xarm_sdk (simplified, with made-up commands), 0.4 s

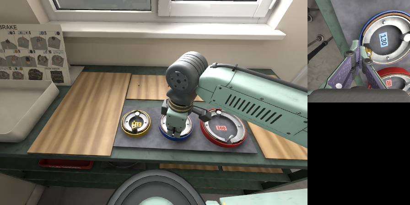R 470 -58 82, 0 0 -100, 96 -29 0, 0. Base. Camera 234 3 494, 67 3 -74, 4 -100 0
arm.set_servo_cartesian([470.1, -57.8, 81.8, 180.0, 0.2, 73.0])
arm.set_gripper_position(0)
base.move(0.0, 0.0, 0.0)

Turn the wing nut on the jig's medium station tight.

arm.set_servo_cartesian([510.8, -51.3, 81.7, 180.1, -0.1, 73.0])
base.move(-0.1, -0.1, 0.0)
